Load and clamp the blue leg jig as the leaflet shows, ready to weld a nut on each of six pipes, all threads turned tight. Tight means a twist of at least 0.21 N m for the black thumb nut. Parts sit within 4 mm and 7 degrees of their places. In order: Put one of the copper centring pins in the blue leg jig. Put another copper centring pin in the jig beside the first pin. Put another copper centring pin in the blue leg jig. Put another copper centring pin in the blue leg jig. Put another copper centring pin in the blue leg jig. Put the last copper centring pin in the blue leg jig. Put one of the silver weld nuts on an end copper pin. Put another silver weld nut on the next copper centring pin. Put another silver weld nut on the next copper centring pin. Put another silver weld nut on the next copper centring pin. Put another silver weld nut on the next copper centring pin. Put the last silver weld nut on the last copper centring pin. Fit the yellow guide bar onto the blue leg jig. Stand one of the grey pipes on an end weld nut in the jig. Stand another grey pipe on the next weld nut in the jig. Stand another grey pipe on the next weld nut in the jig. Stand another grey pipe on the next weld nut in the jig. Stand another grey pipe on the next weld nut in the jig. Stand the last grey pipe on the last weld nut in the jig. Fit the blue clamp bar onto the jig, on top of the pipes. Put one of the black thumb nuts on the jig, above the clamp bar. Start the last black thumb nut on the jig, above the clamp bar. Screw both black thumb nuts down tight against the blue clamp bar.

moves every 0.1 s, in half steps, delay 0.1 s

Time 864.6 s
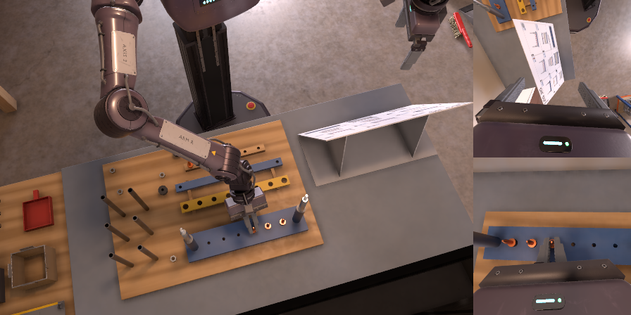C566 R500793315521582447407500464008e428683355 L586689400500600500505500600110e577612475

hold
hold
hold
R498484501
R496470507500500500512
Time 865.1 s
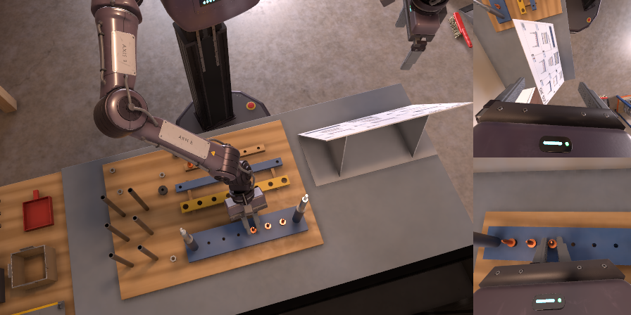C566 R500793315521582447407500463018e428682355 L586690400500600500505500600110e577612475

R486462529
R472460557
R460470578
R455484591e469488500
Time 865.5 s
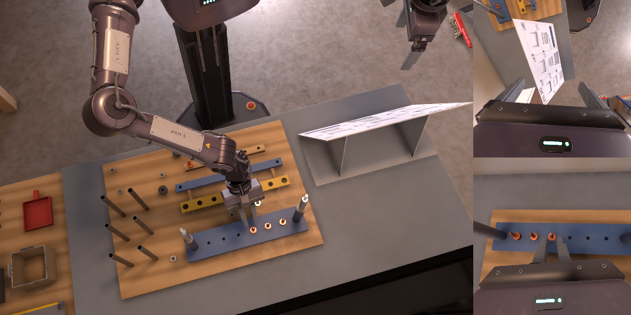C566 R496785324521582447407501464023e420677354 L586690400500600500505500600110e577612476

R453492599
R453492599
R453492597
R453490597
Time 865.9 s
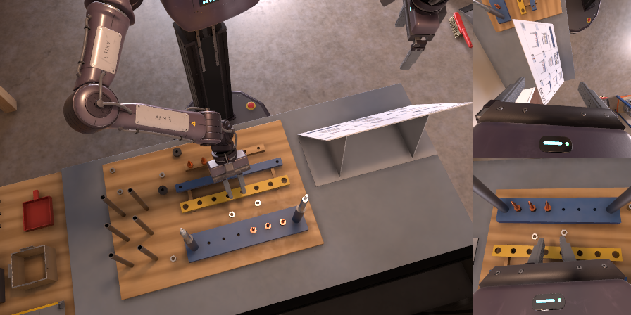C566 R487783343521582447407501463030e414677354 L586689400500600500505500600110e577612475

R453490597
R454492595e490518508
R455500589
R463508575
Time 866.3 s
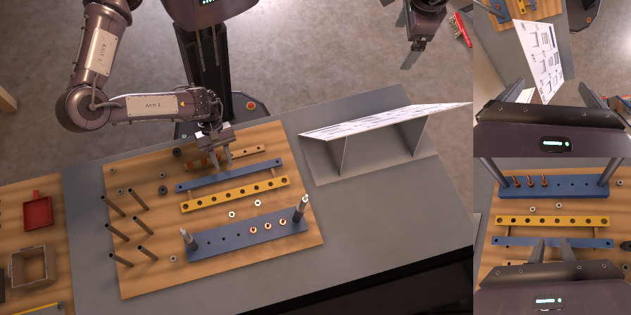C566 R475781367521582447407501464030e409681356 L585689400500600500505500600110e577612475

R478520544
R492526514
R500518500
hold
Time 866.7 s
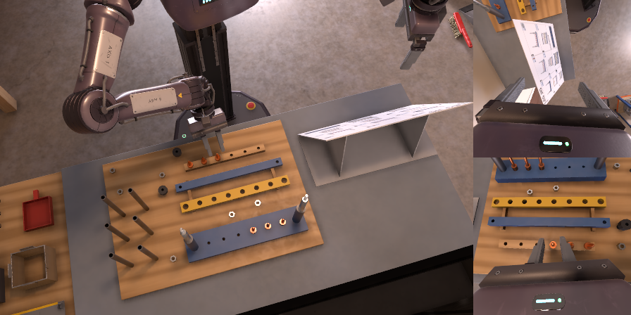C566 R471785375521582447407500464030e414683356 L586689400500600500505500600110e577612475

hold
hold
R497510503500500500488
R497524503
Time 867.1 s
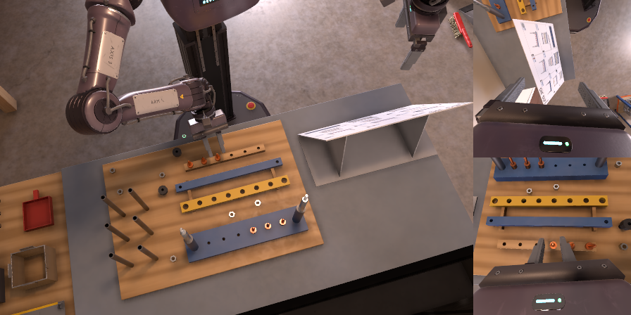C566 R471786375521582447407500464030e415683355 L586689400500600500505500600110e577612475

R498532501
R500534500
R499524502
R497512503
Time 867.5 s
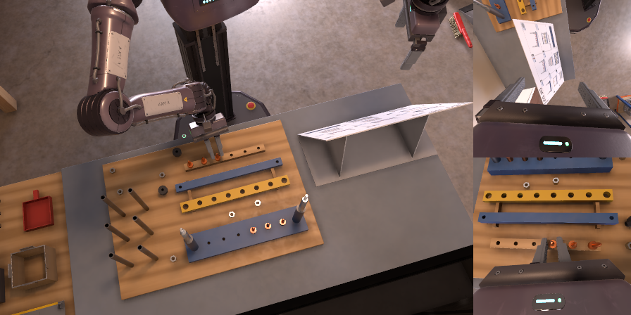C566 R471793375521582447407500464018e422684355 L586690400500600500505500600110e577612475

hold
hold
R498500501500500500482
R500500500
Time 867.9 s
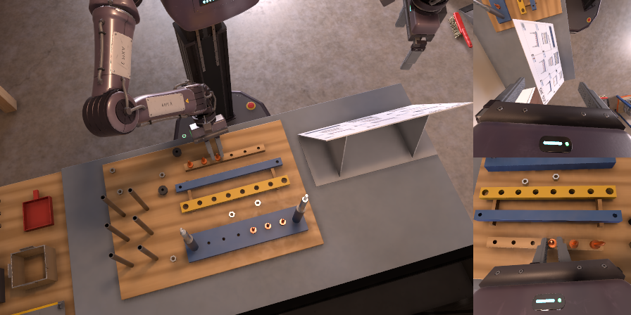C566 R471794375521582447407500464018e423684355 L586689400500600500505500600110e577612475

hold
R498498501
hold
hold
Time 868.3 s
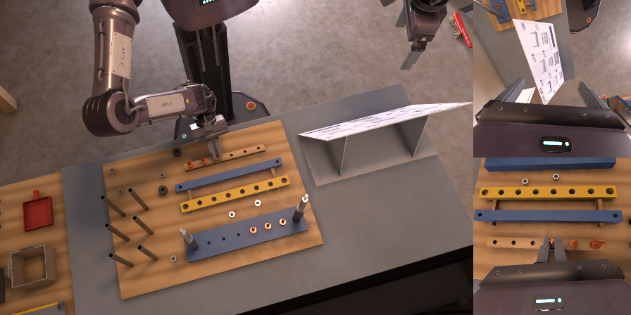C566 R471794375521582447407500464008e423684355 L586689400500600500505500600110e577612475

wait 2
R500486500
R501472498
R501452490
R504440476
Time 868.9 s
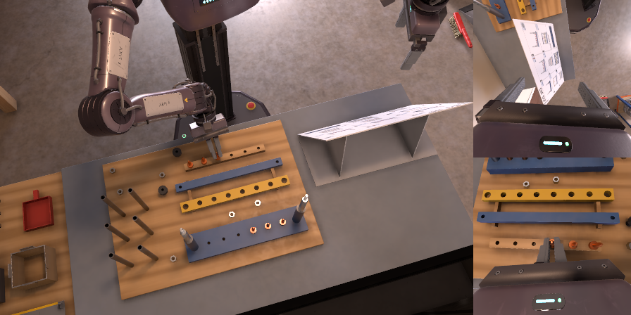C566 R472790374521582447407500464008e417682355 L586690400500600500505500600110e577612475

R513456445
R520482418
R527496406e476484504
R527500406e464504509
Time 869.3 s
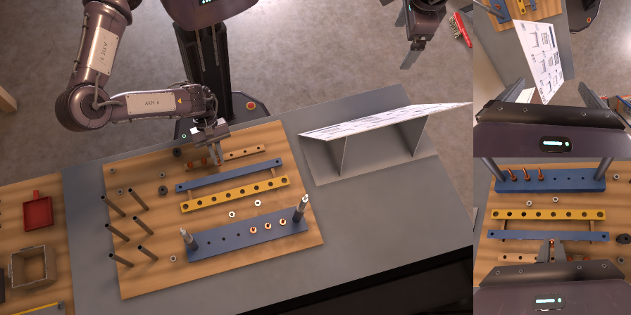C566 R475782360521582447407500464008e408677355 L585689400500600500505500600110e577612475

R523502407e473508507
R525500407e493504502
R523500407e511496497
R525498407498500499500
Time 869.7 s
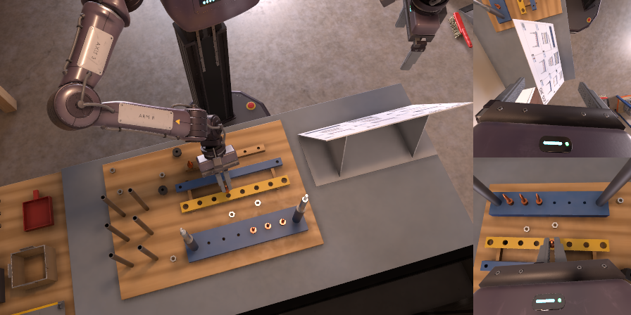C566 R481783339521582447407500464008e406678356 L585689400500600500505500600110e577612475

R527498408
R526502410
R520512425
R513520445
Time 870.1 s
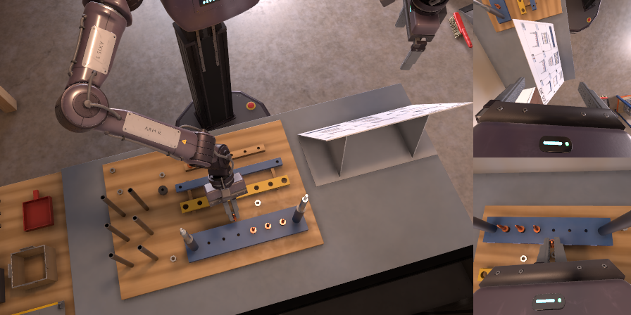C566 R487784318521582446407500464008e412678355 L586690400500600500505500600110e577612475

R505522474
R502518494
R497510503
R497504503
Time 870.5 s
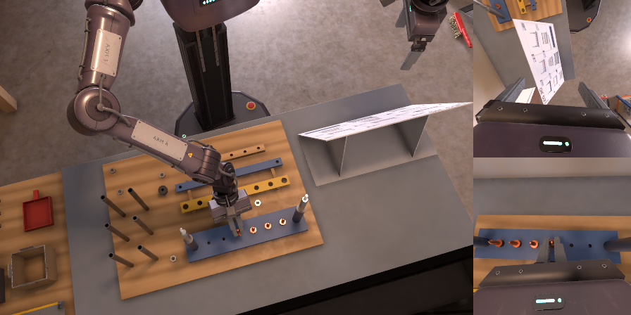C566 R489789312521582446407500464008e415681355 L586689400500600500505500600110e577612476

hold
hold
hold
hold
R499502502
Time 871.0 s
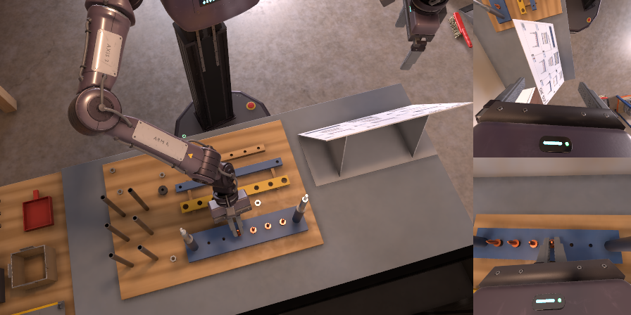C566 R489789312521582446407500464008e415681355 L586689400500600500505500600110e577612475

R498506501
R498508501
R500508500
R499508502
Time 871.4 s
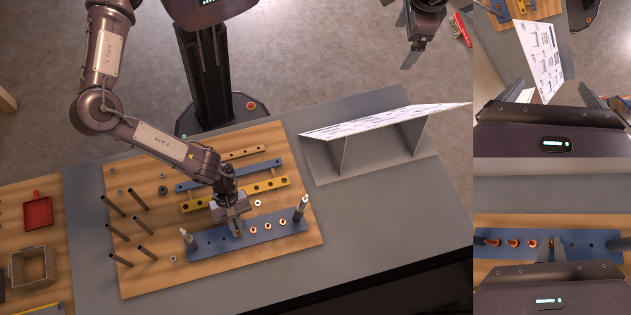C566 R489791312521582446407500464008e416682355 L586689400500600500505500600110e577612475

R499506502
R498506501
R498506501
R499504502
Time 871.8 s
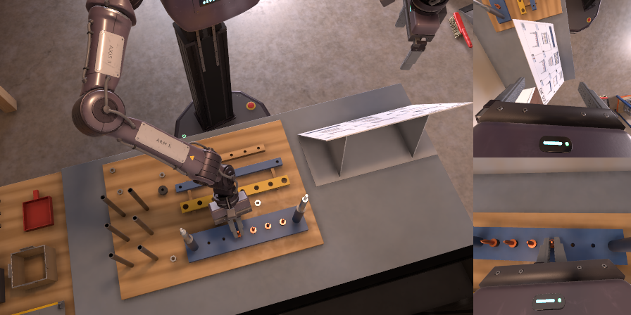C566 R489793312521582446407500464008e417683355 L586689400500600500505500600110e577612475

R499502502500500500510
R498500501
hold
hold
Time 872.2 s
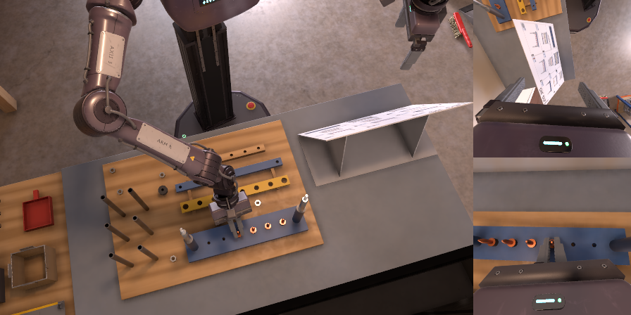C566 R489793312521582446407500464008e417683355 L586689400500600500505500600110e577612475

hold
hold
hold
hold
R499484502
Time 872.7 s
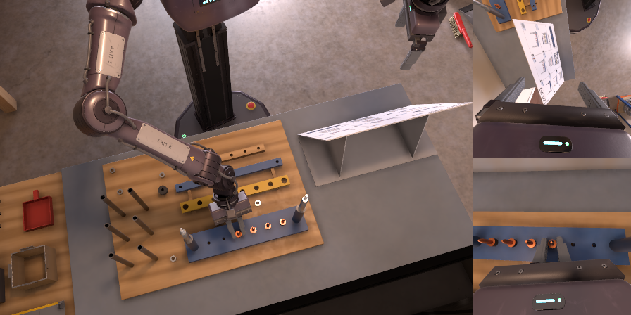C566 R489793312521582446407500464018e417683355 L586689400500600500505500600110e577612475

R496470507500500500512e493480496
R486462529e478472496
R472462557
R460472580
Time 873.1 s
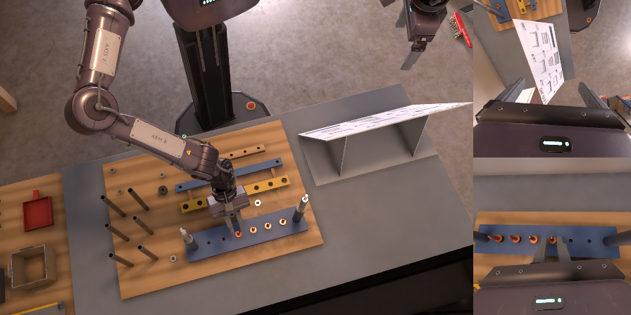C566 R486786319521582446407500464018e411678355 L586690400500600500505500600110e577612475

R454484593
R453490597
R453492597
R453492597e453512520
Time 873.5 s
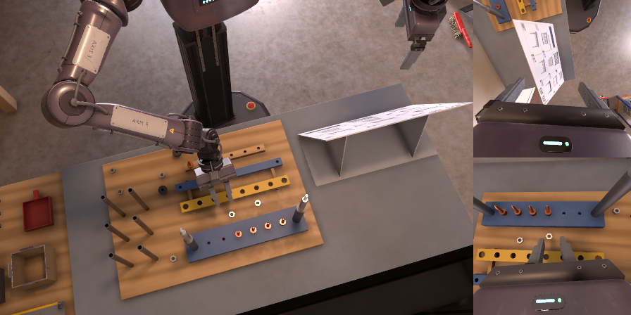C566 R476783340521582446407500464030e400677358 L585689400500600500505500600110e577612475

R455490598e446518525
R453490597e445518529
R453492597e453514527
R460498589e480510513
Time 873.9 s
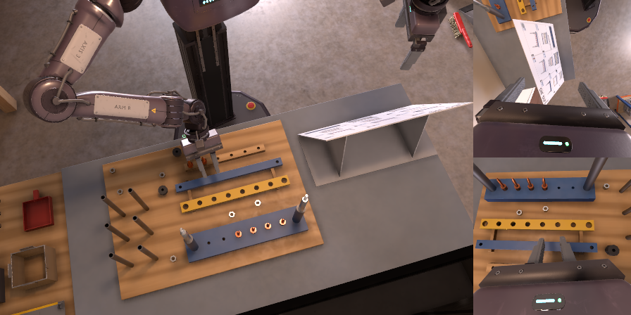C566 R465781361521582447407500464030e388681364 L585689400500600500505500600110e577612475

R465508576e517506492
R477518546e530512487
R492524512e518520496
R498520501e503518503
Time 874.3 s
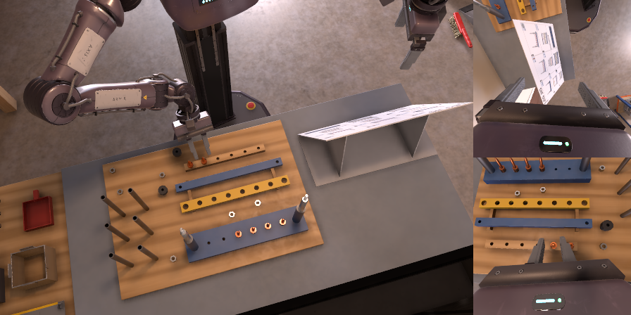C566 R461784372520582447407500464030e392683362 L586690400500600500505500600110e577612475

Re499510504
hold
hold
R499512504500500500488e497512505
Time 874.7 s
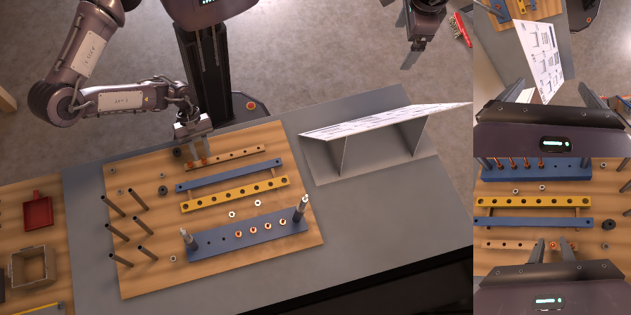C566 R460785372521582446407500464030e392684363 L585689400500600500505500600110e577612475

R499526504e497526510
R497534503e497530512
R497532503e496530514
R497522503e495522511
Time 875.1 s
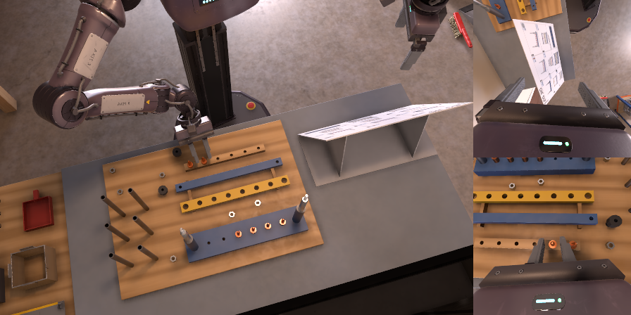C566 R460792372520582447407500464022e392690365 L586689400500600500505500600110e577612475

R499512504e494514509
R499504502
hold
hold
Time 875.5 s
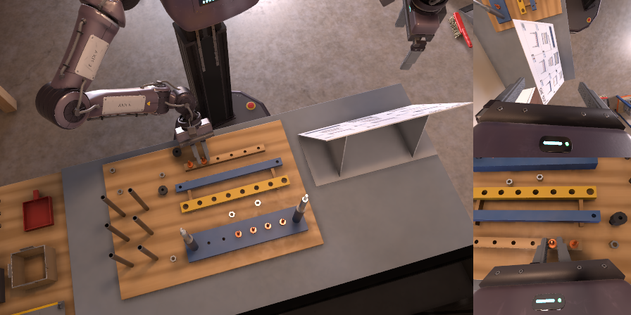C566 R460794372520582446407500464018e392692366 L585689400500600500505500600110e577612475

R499498502501500498482
hold
hold
hold
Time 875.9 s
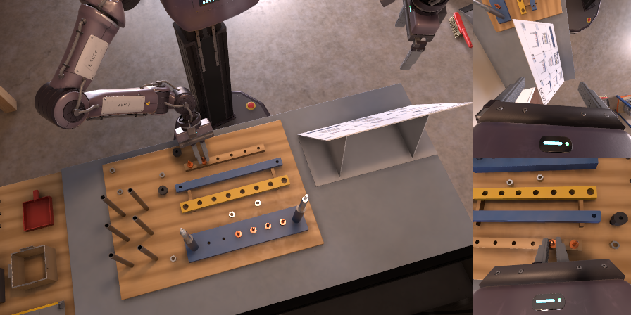C566 R460794372521582447407501464009e391692366 L585689400500600500505500600110e577612475

hold
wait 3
R499488502
R499472502e479492509
R502452492e453486522
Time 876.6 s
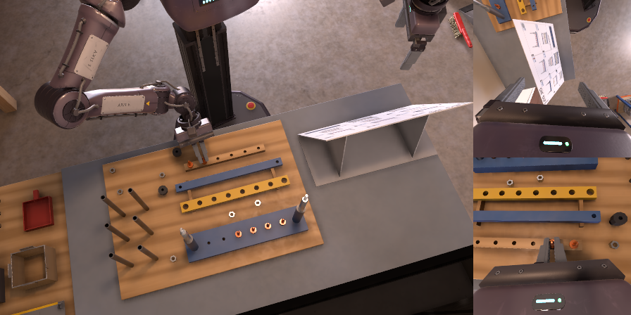C566 R460792372521582447407500464008e389691367 L586689400500600500505500600110e577612475

R506440477e437480533
R513456452e446484533
R517482430
R519496416
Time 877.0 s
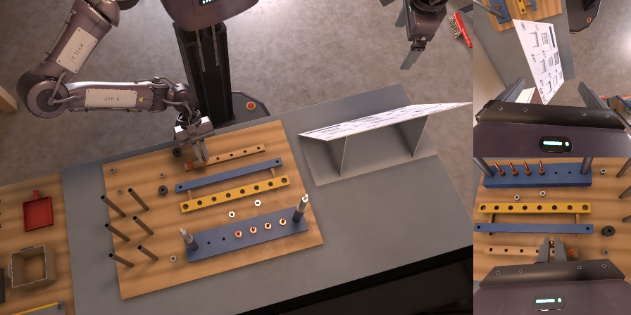C566 R463782363521582446407500464008e379688372 L585689400500600500505500600110e577612475

R523500409
R525500407
R525500407
R525500409
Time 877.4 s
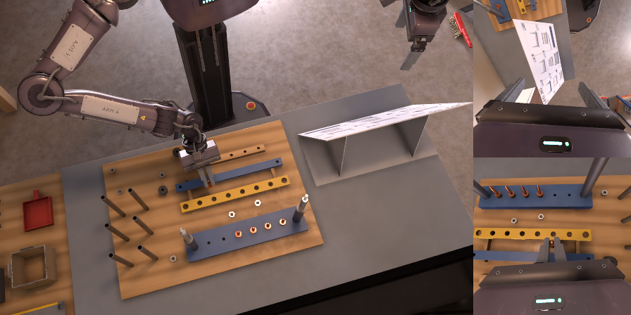C566 R468782342521582447407501464008e382689370 L586690400500600500505500600110e577612475

R525500407
R527500408
R527500408
R521508421e547506478
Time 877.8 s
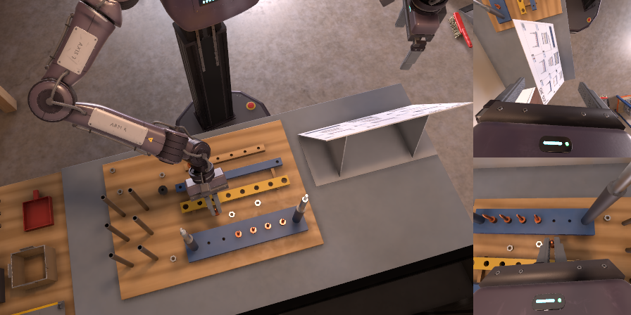C566 R473783324521582447407501464008e388690367 L585689400500600500505500600110e577612475

R517516438
R510520463
R503520488
R499512502
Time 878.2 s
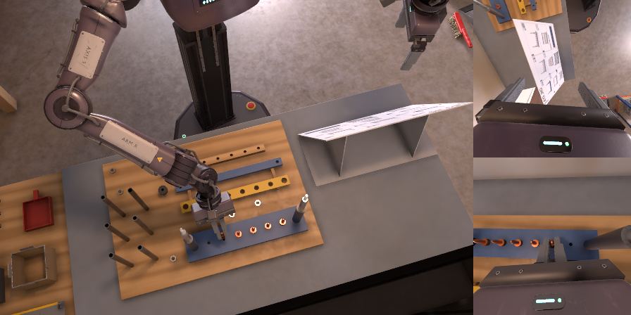C566 R477787309521582447407501464008e396692364 L586690400500600500505500600110e577612475

R497504503
hold
R499500502
hold
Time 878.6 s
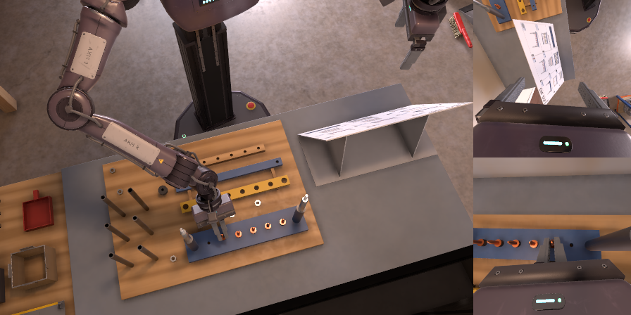C566 R477789309521582447407501464008e397693364 L585689400500600500505500600110e577612475

hold
hold
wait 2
R498502501
R498506501
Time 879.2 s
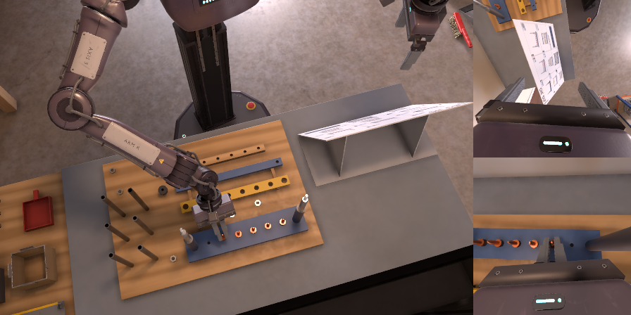C566 R478789309521582447407501464008e397693364 L585689400500600500505500600110e577612475

R499508502
R499508502
R499508504
R499506502
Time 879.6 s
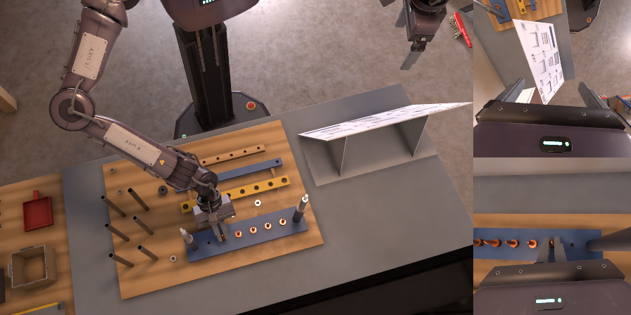C566 R477791309521582447407501464008e397694364 L586689400500600500505500600110e577612475

R499506502
R499506502
R499504502
R499502502500500500510
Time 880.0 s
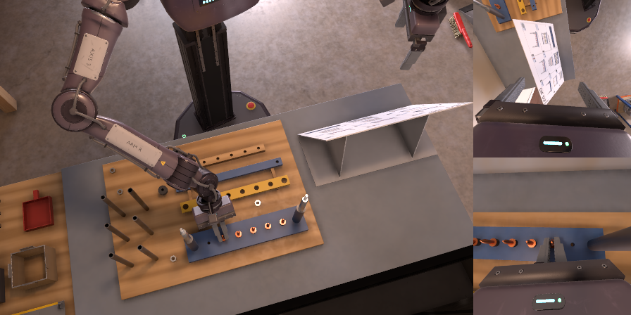C566 R477793309521582447407501464008e398695364 L585689400500600500505500600110e577612475

hold
hold
hold
hold
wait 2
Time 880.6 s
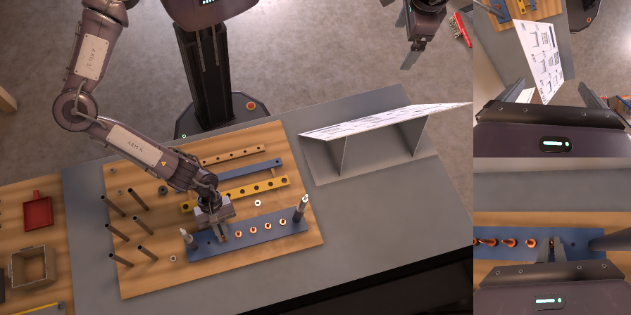C566 R477793309521582447407501464010e398695364 L585689400500600500505500600110e577612475

hold
hold
hold
R498484501
R496470507500500500512
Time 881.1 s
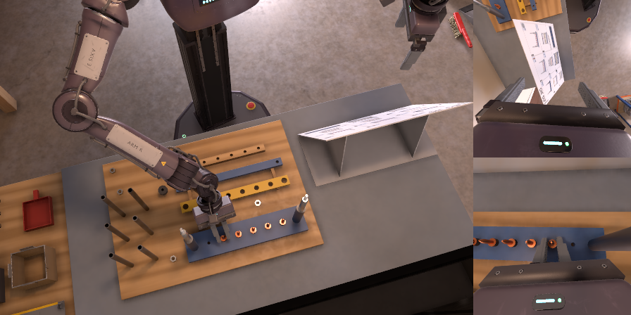C566 R477793309521582447407500464018e398695364 L586689400500600500505500600110e577612475

R486462529498506499500
R472462557499512502500
R462472581499516502500
R457484592500518500500
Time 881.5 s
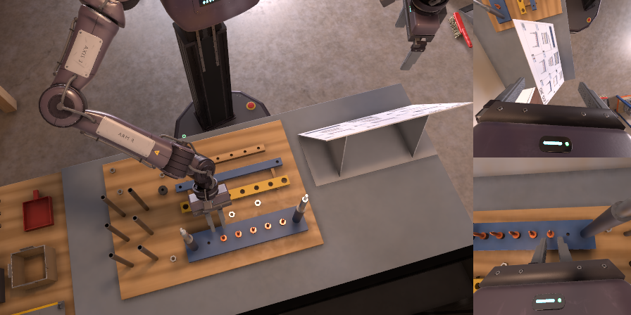C566 R473785318517582445405500469029e392692365 L586689400500600500505500600110e577612475

R453490599500520500500
R453490599500520500500
R453492599500520500500
R453492597500520500500
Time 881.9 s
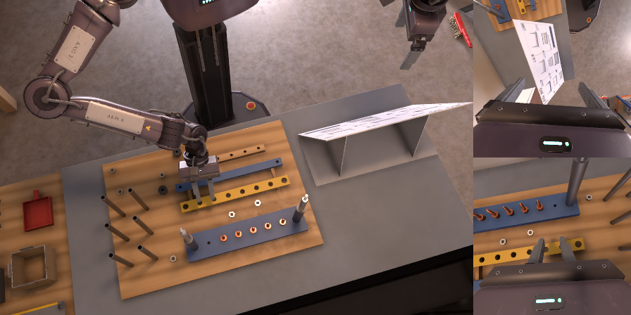C566 R462782342508582443401500486030e381691372 L585689400500600500505500600110e577612475

R453492599500520500500
R453494597500520500500
R457500590500518500500
R463508577499514502500
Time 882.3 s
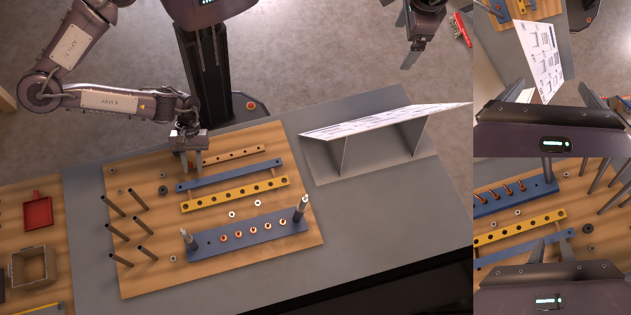C566 R453781361501582443400500499030e377691375 L585689400500600500505500600110e577612475

R477520546499508502500
R491528516
R497520503
hold
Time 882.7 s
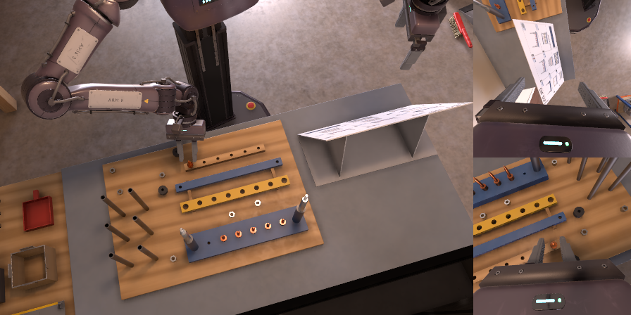C566 R449785369497582442400500504030e382690371 L586690400500600500505500600110e577612475

hold
hold
hold
R498512501500500500488
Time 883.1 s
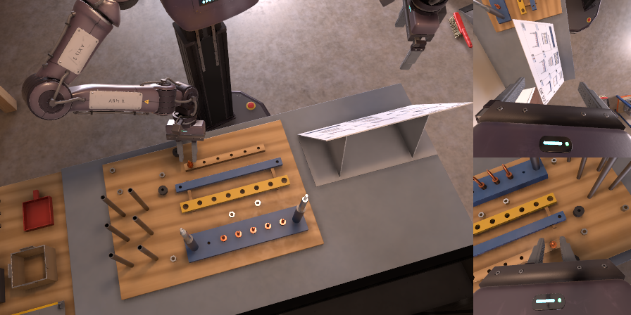C566 R449785369497582443400500504030e383690370 L585689400500600500505500600110e577612475

R496526499
R498532499
R499534502
R499524504
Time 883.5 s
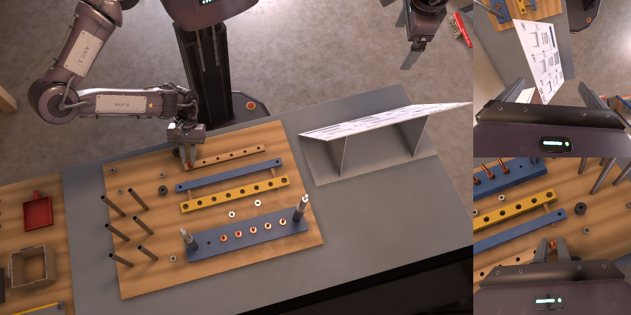C566 R449792368497582443400500504018e388691367 L586690400500600500505500600110e577612475

R497512503
hold
hold
hold
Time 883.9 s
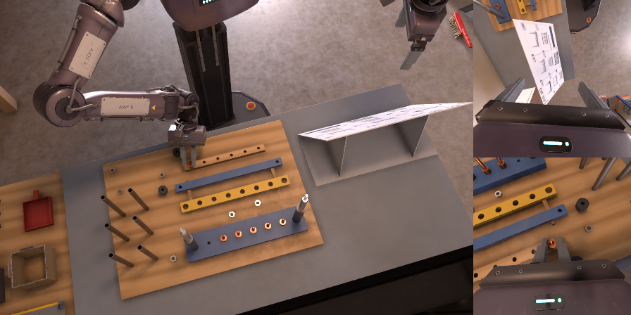C566 R449794369497582443400500504018e390691366 L585689400500600500505500600110e577612475

R499500502500500500482
hold
hold
hold
hold
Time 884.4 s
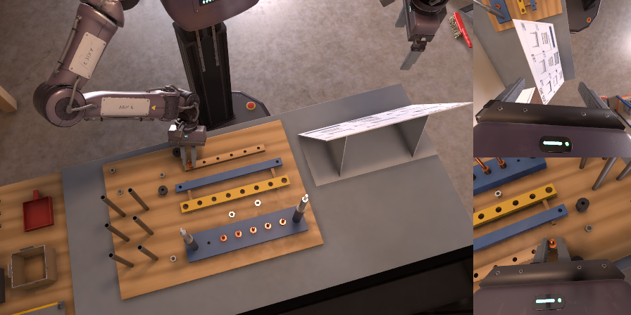C566 R449794369497582443400500504009e390691367 L586689400500600500505500600110e577612475

hold
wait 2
R498486501
R498472499
R502456492
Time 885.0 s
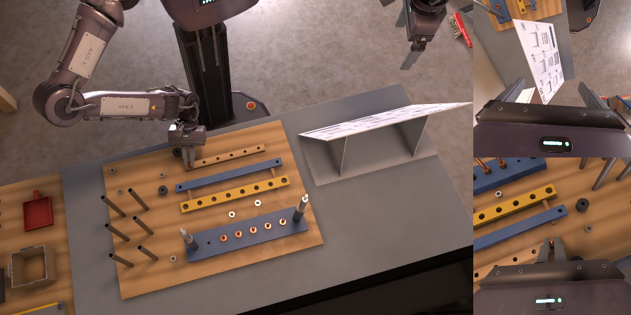C566 R449793369497582443400500504008e389691367 L586689400500600500505500600110e577612475

R507444483501500498500
R509456459
R516480434498500499500e474526534
R520492418e499530518
